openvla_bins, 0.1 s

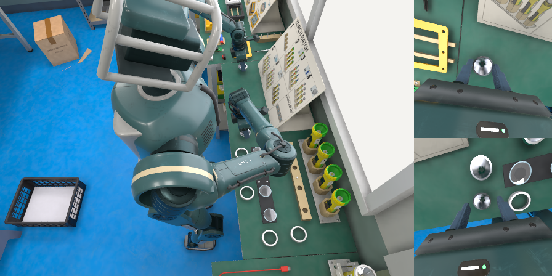R 163 -38 1121, 23 49 84, 6 85 -52, 60. L 181 -367 1346, 23 49 84, 5 85 -52, 44. Base. Camera 1007, -7 -51 -86

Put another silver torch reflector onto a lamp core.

128 130 132 128 128 128 139 128 128 128 128 128 128 97 128 128 128
